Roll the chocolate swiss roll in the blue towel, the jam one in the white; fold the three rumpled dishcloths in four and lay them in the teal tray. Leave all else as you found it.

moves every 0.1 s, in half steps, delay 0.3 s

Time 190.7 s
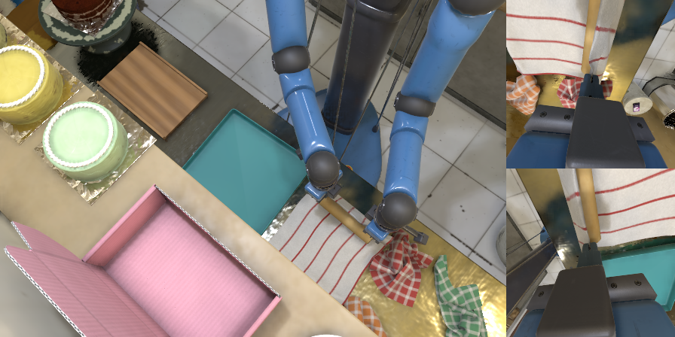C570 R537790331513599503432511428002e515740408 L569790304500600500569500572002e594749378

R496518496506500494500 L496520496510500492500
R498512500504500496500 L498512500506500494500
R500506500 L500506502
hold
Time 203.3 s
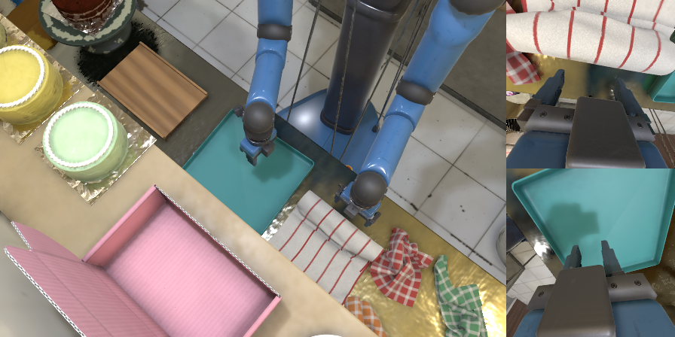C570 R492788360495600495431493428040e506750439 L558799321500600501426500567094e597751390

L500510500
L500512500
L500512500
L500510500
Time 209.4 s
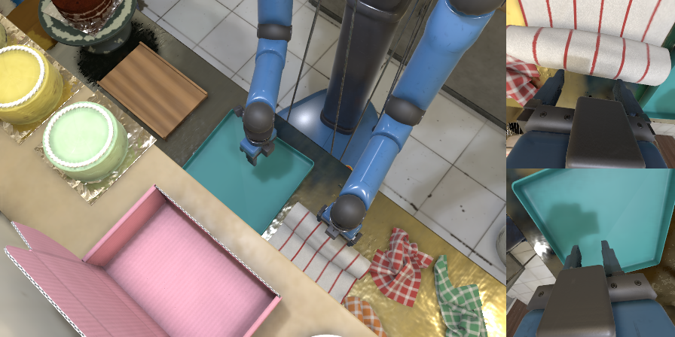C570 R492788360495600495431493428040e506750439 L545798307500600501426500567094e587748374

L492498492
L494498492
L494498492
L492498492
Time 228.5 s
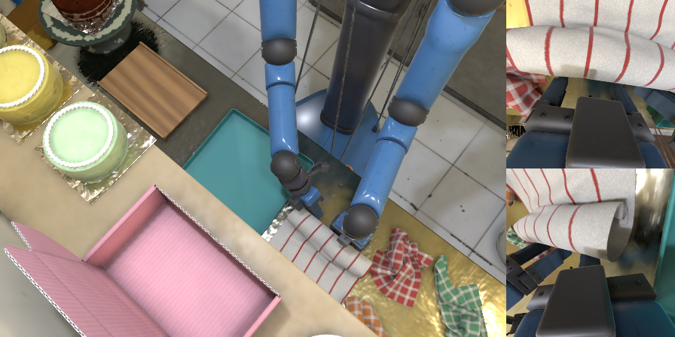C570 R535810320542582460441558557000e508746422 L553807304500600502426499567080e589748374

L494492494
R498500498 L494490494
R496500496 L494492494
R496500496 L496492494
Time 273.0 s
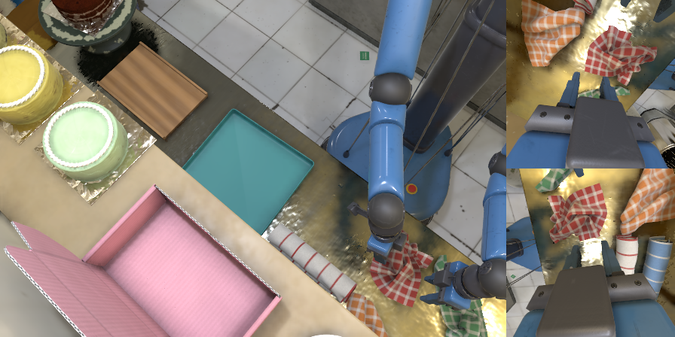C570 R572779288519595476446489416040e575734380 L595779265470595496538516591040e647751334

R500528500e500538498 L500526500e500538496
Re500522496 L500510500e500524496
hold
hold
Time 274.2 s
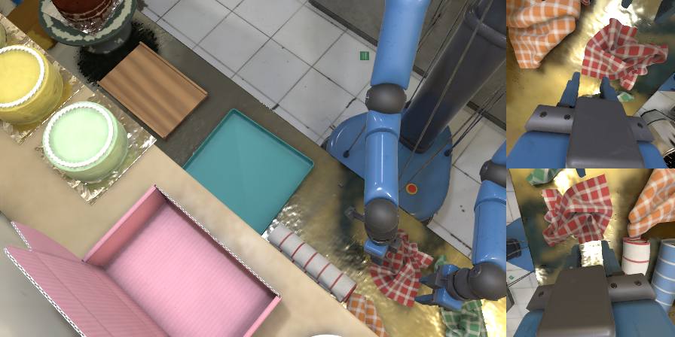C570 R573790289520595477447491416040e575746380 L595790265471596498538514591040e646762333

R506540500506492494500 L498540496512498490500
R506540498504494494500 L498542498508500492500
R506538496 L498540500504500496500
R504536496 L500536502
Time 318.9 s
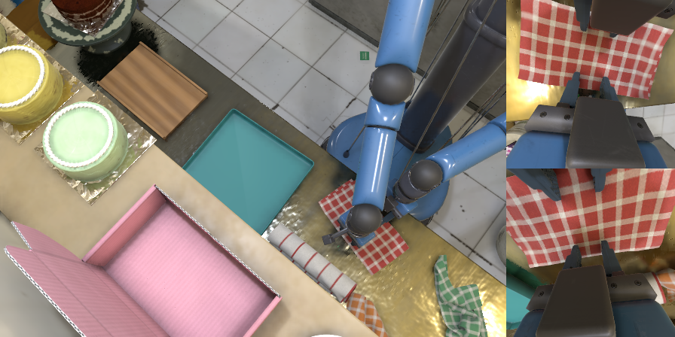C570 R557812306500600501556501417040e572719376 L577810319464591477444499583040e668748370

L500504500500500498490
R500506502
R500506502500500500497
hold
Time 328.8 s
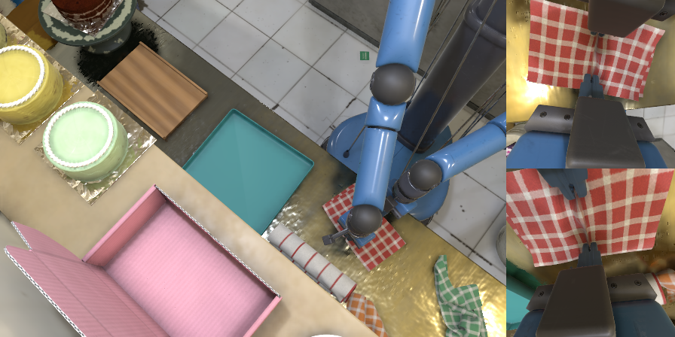C570 R557812306500600500556501417002e572717375 L576810319464590476444499583003e667748369

hold
R498494502 L502494498502502498500
R498478504500502498500 L500478498502502496500
R496460502500504498500 L498460498500504498500
R496448504500506500500 L498448500498506500500
R494442506500508500500 L498444500500506500500
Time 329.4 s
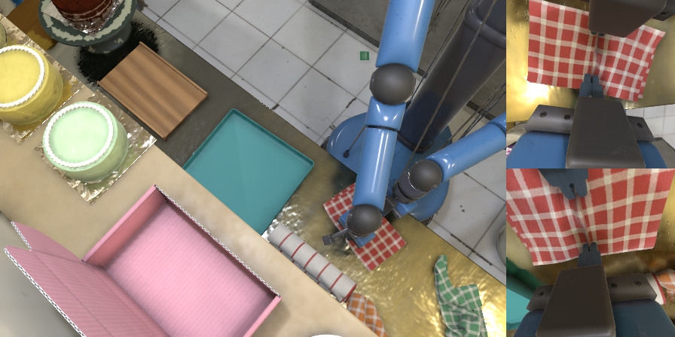C570 R557811306500600501557501418002e572719376 L576810319465591477444499583003e667749370

R492444508500510500500 L496444500500510500500
R488446508498512500500 L492444498498516498500
R484450512498518500500 L490446498496520498500
R482454514498522498500 L488454498496522498500
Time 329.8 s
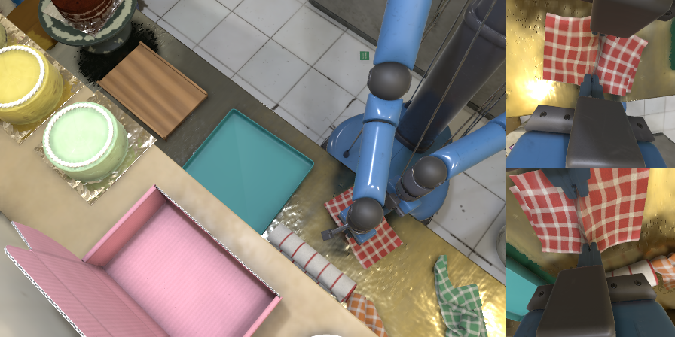C570 R556801306500600500553500415002e572725383 L576799319465591478447500585003e667749369

R480460518496526496500 L488462498496526498500
R480466520494526498500 L488466498494526498500
R480470520494526498500 L488468500492526498500
R480472520494528498500 L486472500492526498500
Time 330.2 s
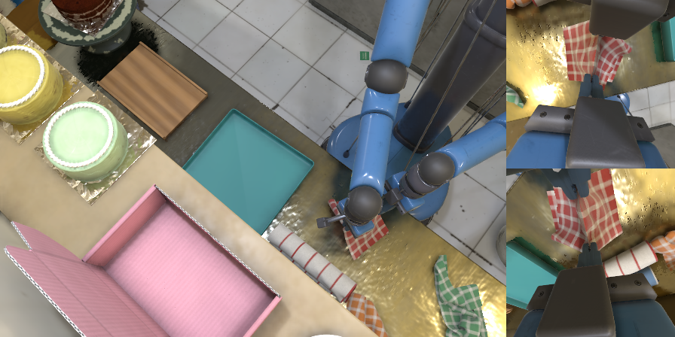C570 R552789309501600498541498409002e572729387 L574788318463591482460502592003e664749368

R480474520492528498500 L484474500494526498500
R478478522492526498500 L480478500492526498500
R474480522492526498500 L478482502492526498500
R474482522492526500500 L474482502492526500500
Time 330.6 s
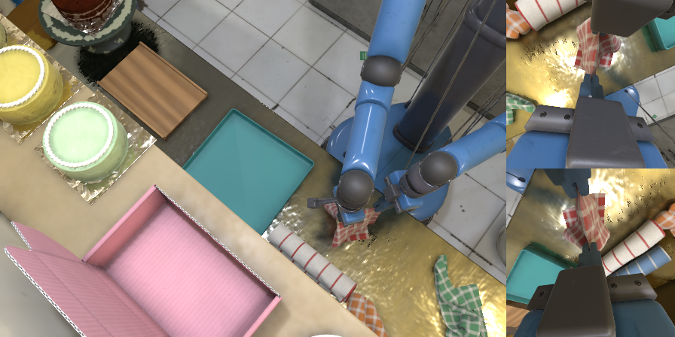C570 R548782313502600493521493403002e570733393 L571781318461591485479508598003e661749366

R472484524492526500500 L474484504490526500500
R472486526490526500500 L470484504490526500500
R470486526490524502500 L468486506490526502500
R468486526490524502500 L466488506490524502500
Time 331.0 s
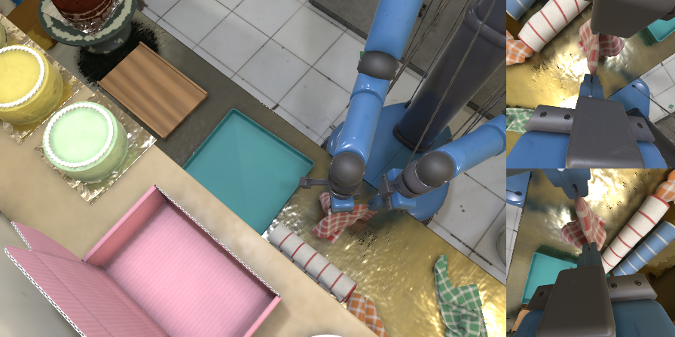C570 R542778318501599486501486401002e570736399 L566776318459590487499514599003e657748363

R468488526490526502500 L466488506490524502500
R468490526490526502500 L464488506490526502500
R468490528490526504500 L462490508490526504500
R468492530490526504500 L462492510490524504500
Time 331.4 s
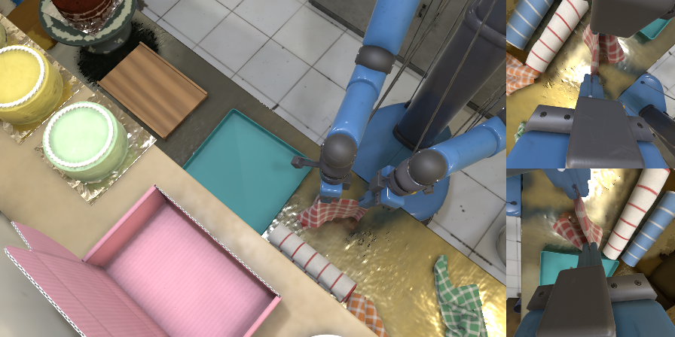C570 R536774324496598479483478404002e570740406 L559773319456589489518521596003e652748361

R468492528490526504500 L462492510490524504500
R468494530490524504500 L462492512490526504500
R468496530492524504500 L460494512490526506500
R470496528492524506500 L462496512492522506500
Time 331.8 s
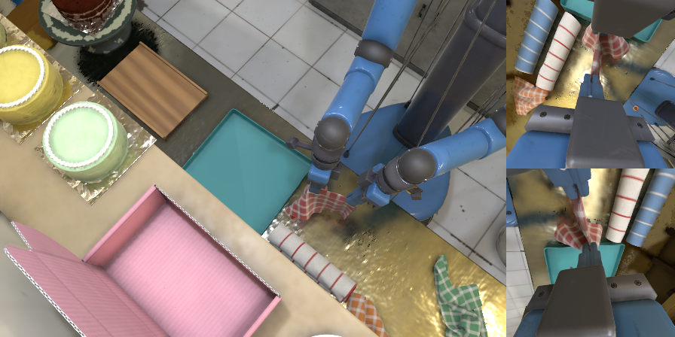C570 R529772330489595472464470411002e570742413 L551771321452587491536529589003e647747359

R474496528492522506500 L466496512492520504500
R478496522494516504500 L472496512494516504500
R484498518496510502500 L480498510496510504500
R492500510498506502500 L488498506498506502500
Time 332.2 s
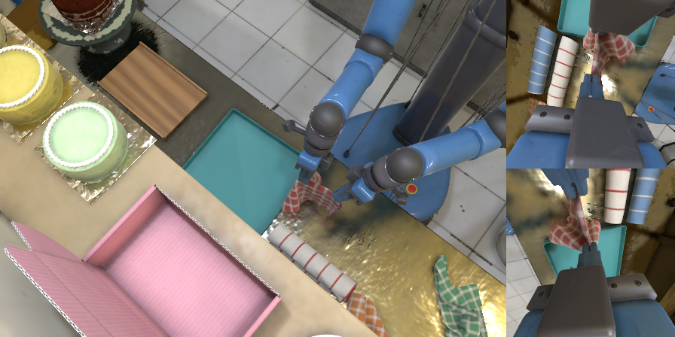C570 R522771337480593469450463422002e572745419 L542770324447585494550537578003e643746358

hold
hold
hold
R500498500
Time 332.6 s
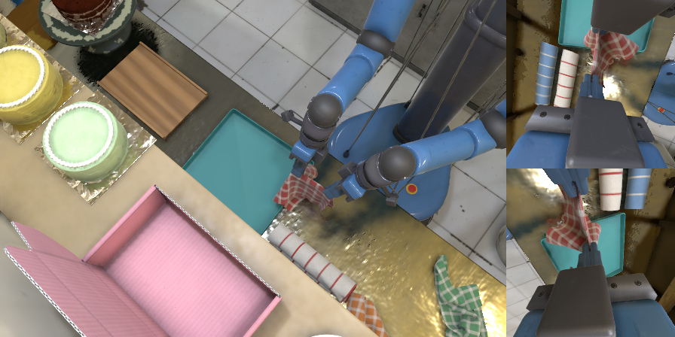C570 R518771341476591467444459428002e573746422 L537770326445583496556541572003e640745358

hold
hold
hold
R500500500
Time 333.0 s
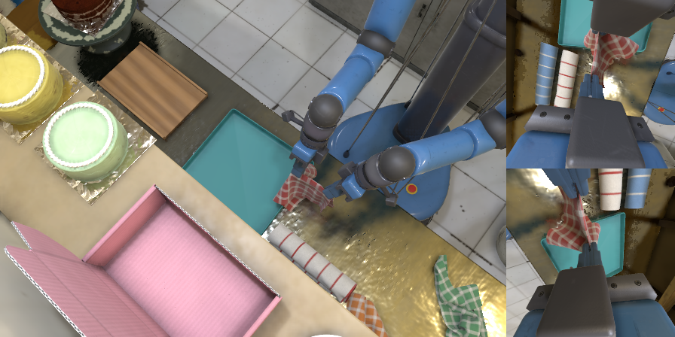C570 R518771340475591468444459428002e573746422 L537770326445583496557540572003e640745358

hold
R502498498500498500500 L502498500500498500500
R512496494502492500500 L512496498500494500500
R524492490502486498500 L526492498502488500500
R534488482504480498500 L538490496504480498500
R540486476506474498500 L546488496504476496500
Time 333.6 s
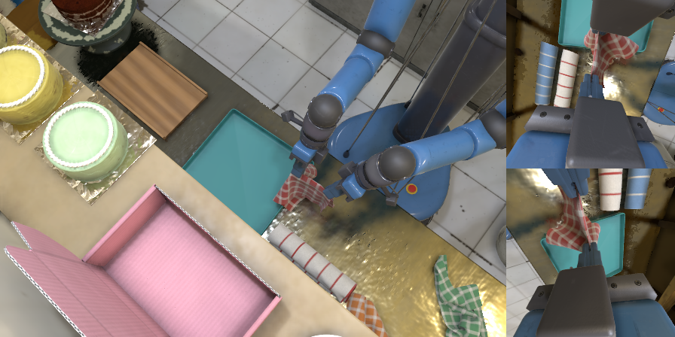C570 R519771340476591467445459427002e573745422 L538769326445583496556540573003e640745358

R540488472506470496500 L548488494506474496500
R536492470506470496500 L548492494508472498500
R532494470508470496500 L542494492508470498500
R528496468508470496500 L536496492508470496500
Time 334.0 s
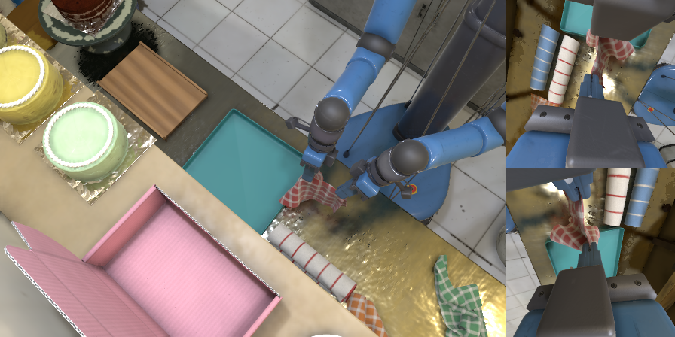C570 R526768336483593467458463417002e573745420 L547767325448585490544537581003e645746360

R524496468508472498500 L532496490508470496500
R524498466508472498500 L530500490508470498500
R522500466510472498500 L526500490510470498500
R522500468510472498500 L524500490512472498500
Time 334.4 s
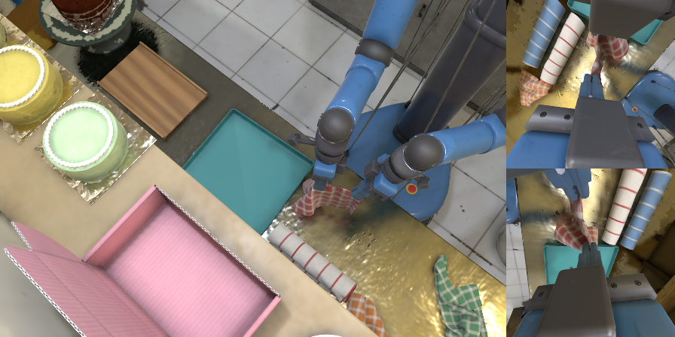C570 R533767329493595470477469408002e571743413 L556766323452586484525531592003e650747362

R522500470512472500500 L522500490512472500500
R520502470512470500500 L522502492510472500500
R520502470510470500500 L520502494510470500500
R520500472510472502500 L518502494512470500500
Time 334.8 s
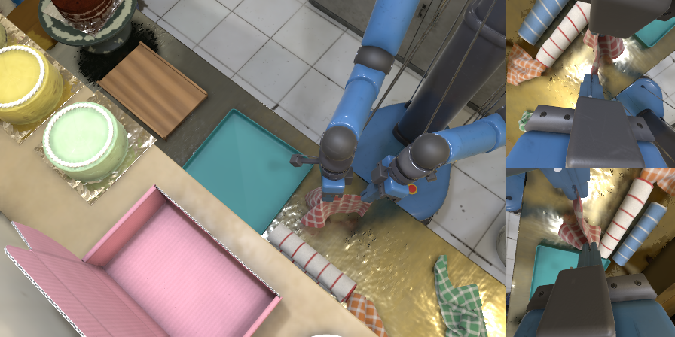C570 R538767321500597477497477403002e569739405 L561766321457588481504523597003e652748362

R520502474510472502500 L514502496512472502500
R518502474510472502500 L512504496510472502500
R516504476508472504500 L510506498508470502500
R516506478508470504500 L508506500508470502500
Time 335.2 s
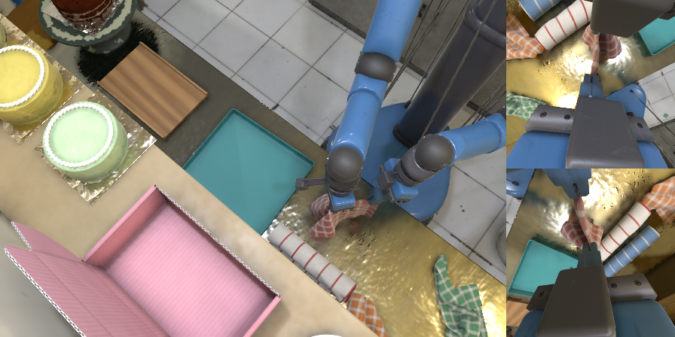C570 R542768315503599486519485403002e568734396 L565766319462590479482515597003e653748362

R516510478508470502500 L506510502508470504500
R516512478506470502500 L506514502508470504500
R516516482504472504500 L504518502506470504500
R516520484504472504500 L502520502506472504500
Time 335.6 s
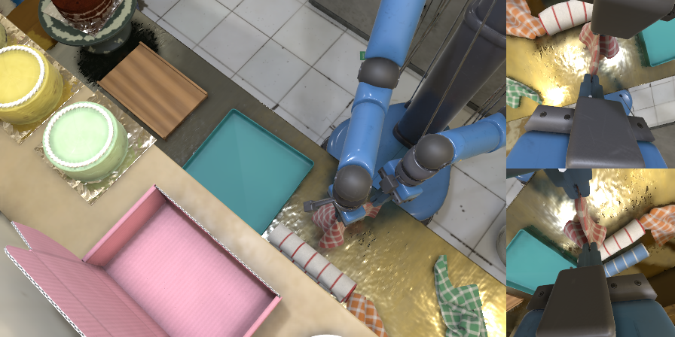C570 R546769309503600493541493409002e568729388 L567768319465591477460508591003e654748363

R514522484504472504500 L500522504506474504500
R510522488504476504500 L500522504504476502500
R508516492502482502500 L498518504502480502500
R506512496502488502500 L498512502500486502500
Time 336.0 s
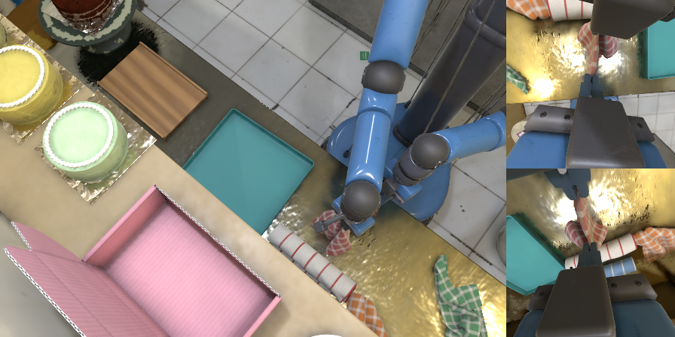C570 R549773305502600498560497420002e569725383 L568772319468591474441502581003e655748364

R502506498500494500500
L500500502
hold
hold
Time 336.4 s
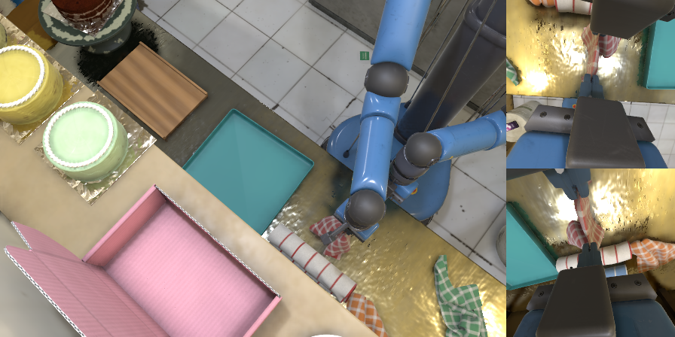C570 R551777304500600501570500428002e570723381 L568776320470591471431500572003e656748364

hold
hold
hold
hold
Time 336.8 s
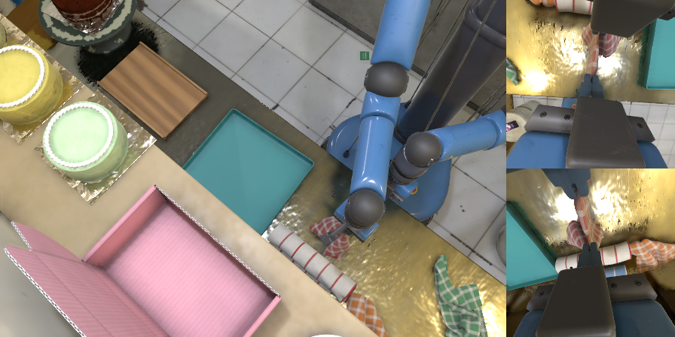C570 R550777304501600500570500428002e570723381 L568776320470591471431500572003e656748364

R502506502500498502500 L500506500500498500500
R502514500 L500514502
R504522500500498500500 L502522502500498500500
R504526500500496500500 L502526502500496500500
R504528502 L504528504
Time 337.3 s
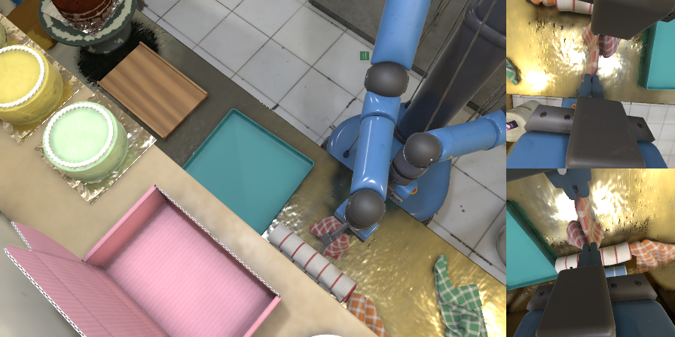C570 R551778304500600500570500429002e570723381 L568777320470591471430500572003e656748364

R504526502500498500500 L504528504500498500500
R506528504500498500500 L506528504
R508528504 L506528504
R508528504 L506526506
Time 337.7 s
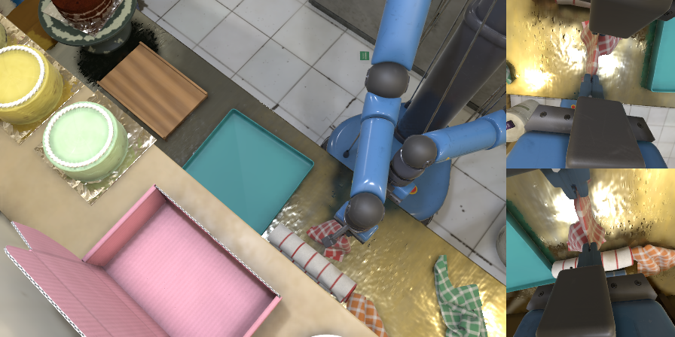C570 R551784304500600500571500430002e571723381 L568783320471591470429500570003e657748365

R506526504 L506526506
R506526506 L506526506
R508526508 L508528508
R510526508 L510526508
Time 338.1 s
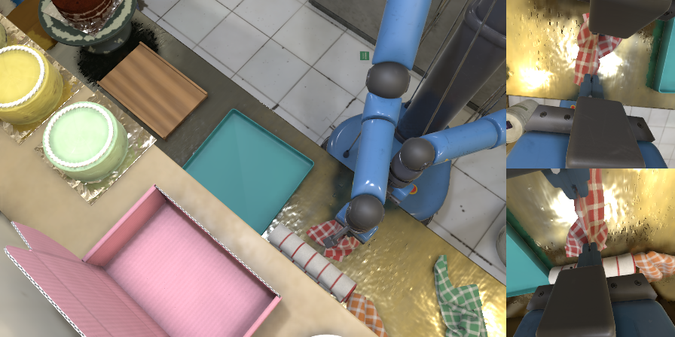C570 R553790305500600501572500431002e571724382 L569789321471591470428500570003e660748366

R510526508 L510524508
R510524508 L510526508
R508524508 L508526508
R508526510 L508524510
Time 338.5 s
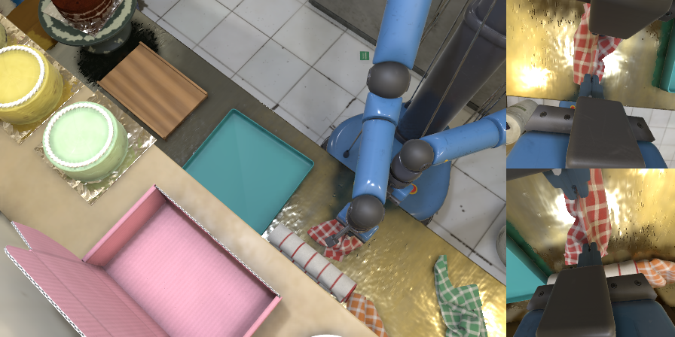C570 R555796306500600500572500431002e572725383 L571795323471591470428500570003e663749367

R508526510 L510526510
R510524508 L510526508
R510524508 L510524508
R510524510 L510522508
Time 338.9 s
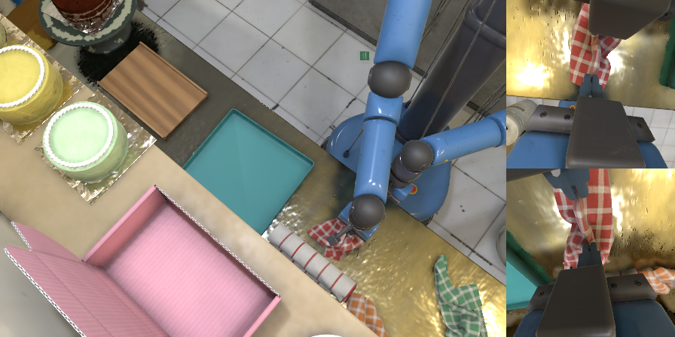C570 R557802308500600501572500431002e573727384 L573801325471591470428500570003e665749368

R508520508 L508520508
R506516506 L506514508
R504510504 L504510506
R504504502 L502506502
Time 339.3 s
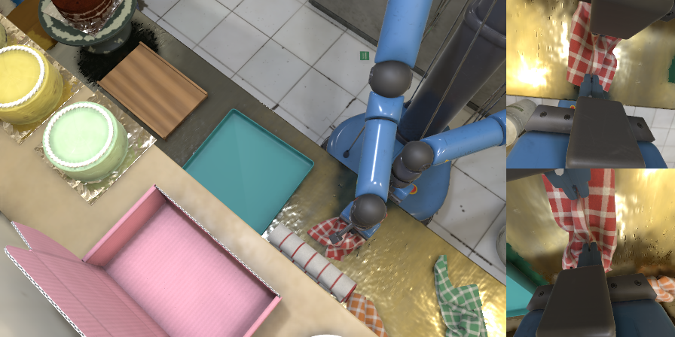C570 R559807310500600500572500431002e574728385 L575806326471591470428500570003e668748369

hold
R500500500
hold
R498498500 L500498502
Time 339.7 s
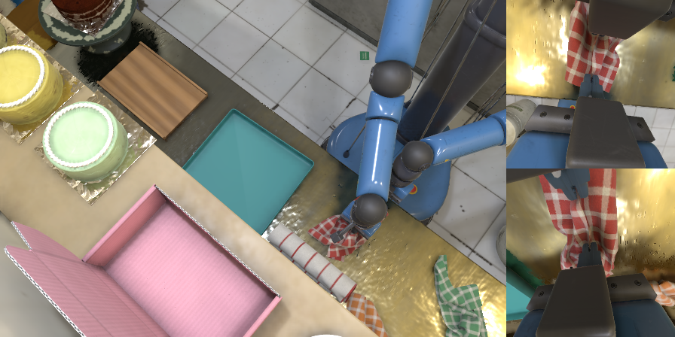C570 R560809311500600500572500431002e575728386 L576808327471591470428500570003e669748369

R496488504 L498488504
R494478508500502500500 L496478504500502500500
R490466512500506500500 L494468506500504500500
R486460514500506500500 L490460510500506500500
R484458514500506500500 L488458512500506500500
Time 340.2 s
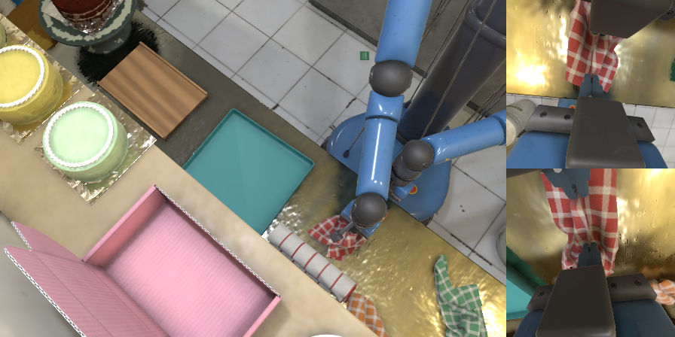C570 R559808311500600500572500431002e574729386 L576806328471591470429500570003e669748369

R482458518500508500500 L486458512500506500500
R482458518500508500500 L486458514500508500500
R482460518502506500500 L484460514500508500500
R480460518500506500500 L484460514500506500500
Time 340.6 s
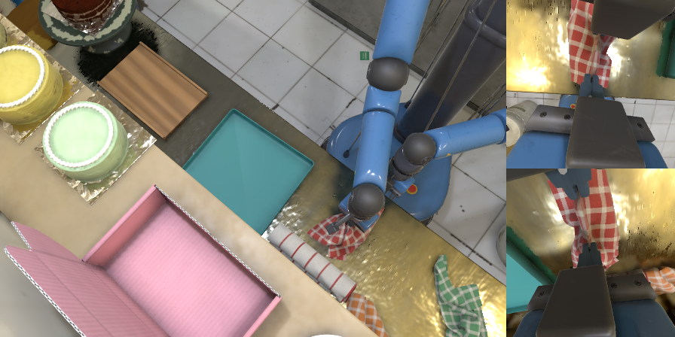C570 R556799314500600500568500427002e574732391 L574798330470591471432500573003e668748369

R478462520500506500500 L482460516500506500500
R478464522502506500500 L480462518500506500500
R476464522500506500500 L480466520502506500500
R478468522500506500500 L480468518502506500500
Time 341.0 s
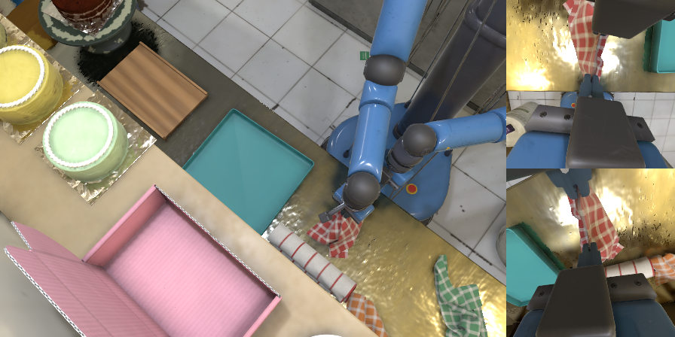C570 R552790318500600500564500423002e573734395 L570789333468591473436500577003e666749368

R480474520500506500500 L482472516500506500500
R484480516 L486478512500506500500
R488486512502504500500 L490484510
R494492506
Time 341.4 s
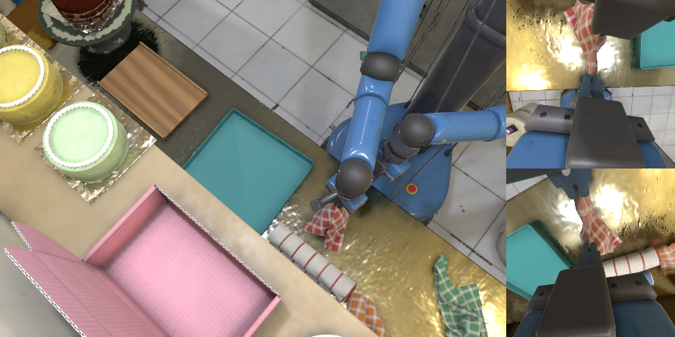C570 R547782323500600500561500421002e572736398 L566782337467591475439500580003e661749367

hold
L500500500
R502500498 L502500500
R506502494 L506502496
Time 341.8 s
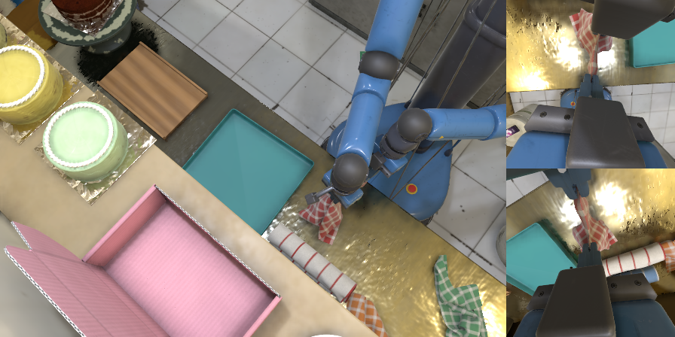C570 R544780325500600500559500419002e571736399 L564779339467591476441500581003e659748367

R512506490 L510506490
R518512484 L516512484
R522516480 L522516480
R522516480 L522516480
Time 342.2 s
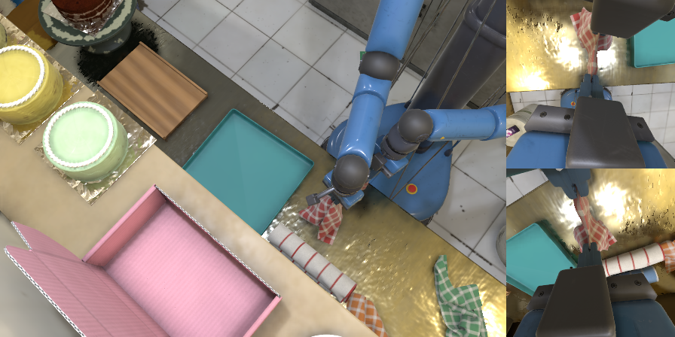C570 R545780324500600500559500419002e571736399 L565779338466591476441500581003e659748367

R522518480 L522516480
R522518480 L522518480
R522518480 L520518482
R522520482 L520520482498500500500
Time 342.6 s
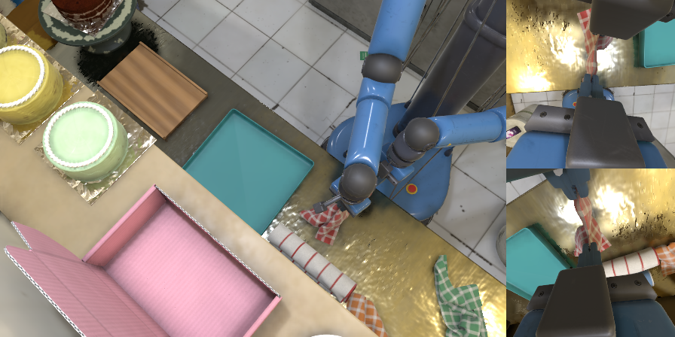C570 R550784320500600501559501419002e572735396 L569783334467591476441499581003e663749367

R520522482 L520522482
R520522482498498500500 L520522484
R520522482 L520522484500498500500
R520524484500498500500 L518522484500496500500
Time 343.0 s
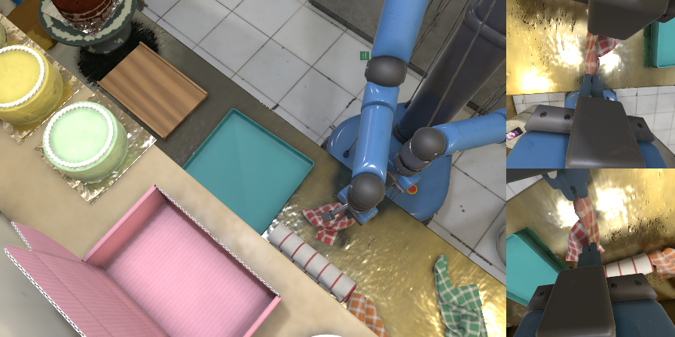C570 R555789316500600501559501419002e574733393 L574787329467591476441500581003e667748369

R518524484500496500500 L518524486
R518522484 L518526486500498500500
R520522484500498500500 L518524484500496500500
R520522484500498500500 L520522484
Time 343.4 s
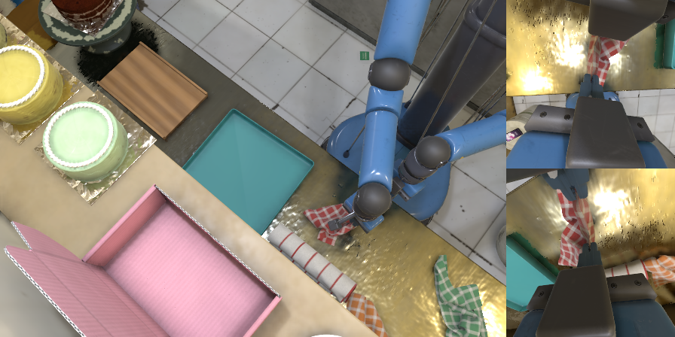C570 R559794312500600500560500420002e575732390 L578792326467591475440500580003e670748370

R520522484 L520522486500498500500
R520522484500498498500 L518524486500498500500
R520522482500496500500 L520524484
R520522482 L520522484500498500500
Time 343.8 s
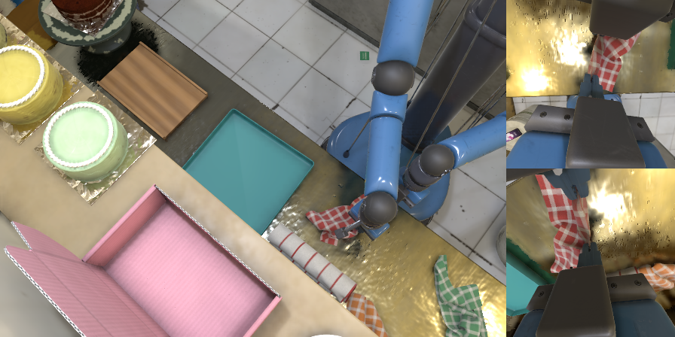C570 R563799308500600500562500421002e576729386 L582798322467591475438500579003e673748372

R520522482498498500500 L520522484500496500500
R518520484 L518520486
R516516486500498500500 L516518488498498500500
R514512490 L512512490
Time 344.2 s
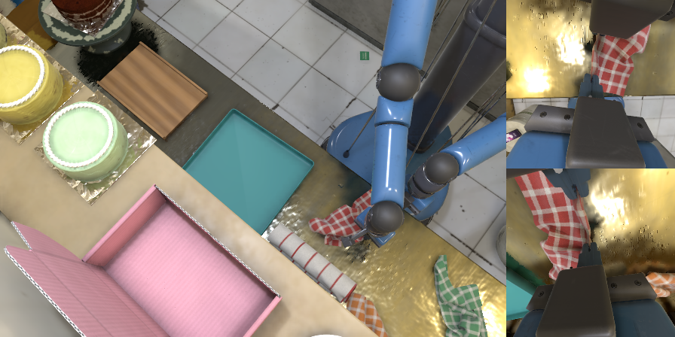C570 R567804304500600501563501423002e577724381 L586803319468591474437500578003e674748373

R510508494 L510510492
hold
R502500498
hold
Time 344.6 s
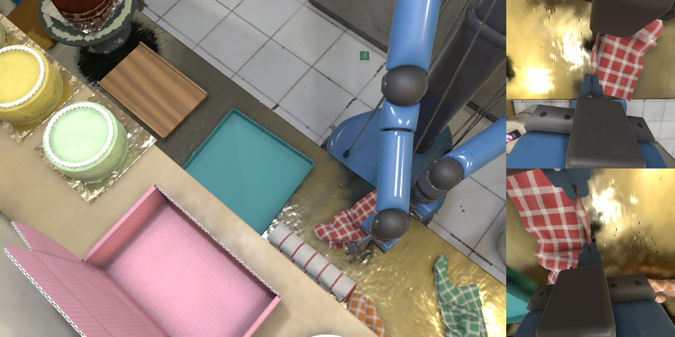C570 R571808302500600501564501423002e578719375 L589807316468591473436500577003e675748375

hold
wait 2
R500500500500500500532 L500500500500500500531
hold
hold
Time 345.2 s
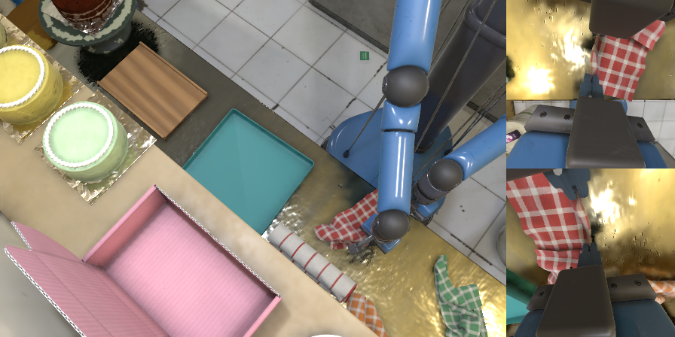C570 R571808301500600500564500423002e579718374 L589807316468591473436500577003e675747375

hold
hold
hold
hold
